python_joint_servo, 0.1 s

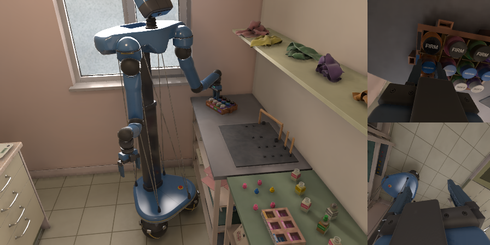R joints 45 1 116 0 -113 -45, 336 -471 992, 5 -5 -100, 0 -100 5, 94. L joints 98 22 77 0 -99 -23, 8 699 931, 0 0 -100, 97 -24 0, 35. Torso joints 800. Base. Camera 1359 -1067 1947, -61 61 -50, 71 70 -2
right.servo_j([0.785, 0.025, 2.021, 0.002, -1.975, -0.784])
right.gripper.move(0.094)
left.servo_j([1.719, 0.384, 1.340, -0.002, -1.728, -0.395])
left.gripper.move(0.035)
torso.move(0.800)
base.move(0.000, 0.000, 0.000)

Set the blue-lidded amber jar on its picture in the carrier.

left.servo_j([1.719, 0.384, 1.337, -0.002, -1.727, -0.394])
left.gripper.move(0.050)
